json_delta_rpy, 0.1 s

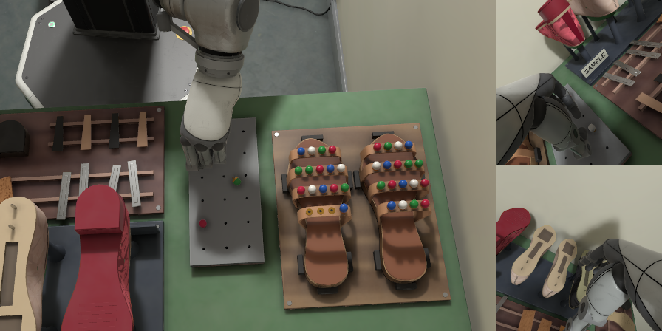R 630 55 301, 0 0 -100, 100 0 0, 104, tips 9 -10 133, 25 112 135, 7 113 135, -11 113 131. L 525 375 35, 7 0 -100, -99 12 -7, 8, tips 17 -33 122, 18 -68 124, 7 -47 80, -11 -44 71. Base. Camera 862 483 839, -37 -5 -93, -9 100 -2

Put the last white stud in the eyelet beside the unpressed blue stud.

{"left": {"position": {"x": 0.3, "y": -0.9, "z": -0.6}}}
